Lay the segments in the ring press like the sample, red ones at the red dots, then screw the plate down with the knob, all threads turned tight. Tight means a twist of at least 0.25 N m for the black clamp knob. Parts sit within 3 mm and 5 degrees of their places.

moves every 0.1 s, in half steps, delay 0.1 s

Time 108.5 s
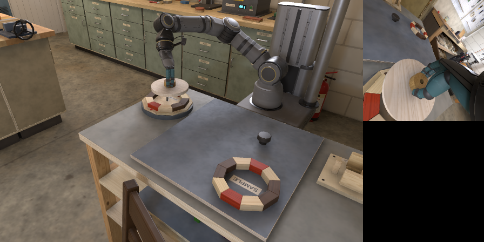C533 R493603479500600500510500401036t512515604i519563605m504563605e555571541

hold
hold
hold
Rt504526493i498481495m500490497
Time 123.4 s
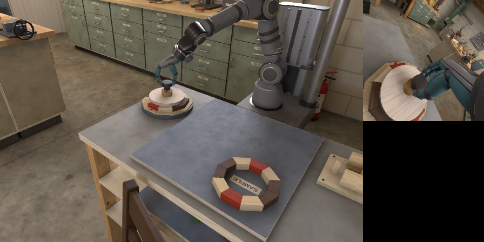C533 R491606482500600499404501529036t511514604i518562605m504563605e582544518

R501500504501656504500e369582464
R501500504502654503500
R502500503501638502500
R504500502502614499500
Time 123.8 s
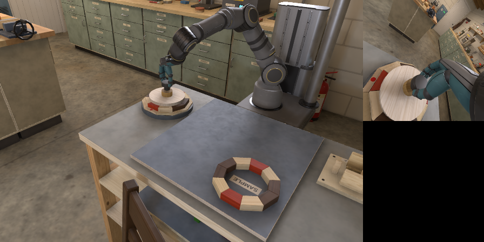C533 R490606483498600498458501591036t511514604i517561605m504562605e563555513

R504500502502578499500t505527493
R503500501502544499500
hold
hold
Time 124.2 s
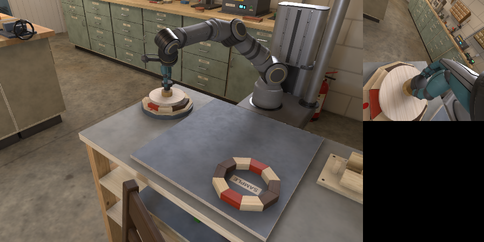C533 R490606483498600500508500600036t512513604i517561605m504562605e553565505

hold
hold
R502502499499498498500t502523495i500485497m500492498
R501506497499492496500t501510499i500494499m500496499
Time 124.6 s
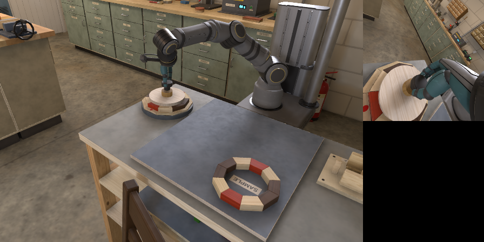C533 R490606483498600500511500599036t512513604i517561605m504562605e553566504

R501506497499470496500t500499500i499500500m500501500
R501506497501444497500i499501500
R501504497499408498500t499499500i500501500m500502500
R501502497500380500500t499498500i500501500m500502500
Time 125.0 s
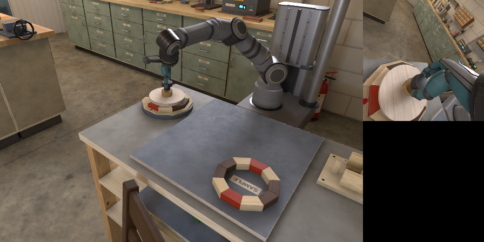C533 R491606483500600500493500600040t513511604i517564605m503563605e554564507

R501500497500362500500t499496500i500503500m500504500
R501500497500354500500t500494500i500507500m500506500e603426575
R502500496500350500500t500497500i500506500
R503500498501350502500t500499500
